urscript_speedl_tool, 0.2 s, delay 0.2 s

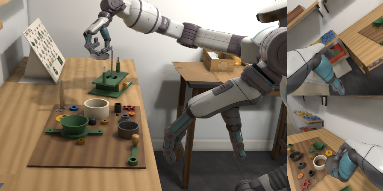R -172 434 1557, 21 92 -32, -82 -1 -57, 5, tips 25 40 134, 27 74 136, 8 56 78. L 145 376 652, 0 100 0, 100 0 4, 119, tips 21 13 152, 30 -130 154, 6 -130 154. Base. Camera 665, 2 37 93, 100 -5 0

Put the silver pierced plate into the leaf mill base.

speedl(in_tool([-0.112, -0.142, -0.079, 0.02, 0.04, 0.06]), a=5) # right
rq_move(255) # right
set_thumb([0.000, 0.000, 0.000]) # right
set_index([0.000, 0.000, 0.000]) # right
set_middle([0.000, 0.000, 0.000]) # right
speedl(in_tool([0.000, 0.000, 0.000, 0.00, 0.00, 0.00]), a=5) # left
rq_move(0) # left
set_thumb([0.000, 0.000, 0.000]) # left
set_index([0.000, 0.000, 0.000]) # left
set_middle([0.000, 0.000, 0.000]) # left
set_base([0.000, 0.000, 0.00])
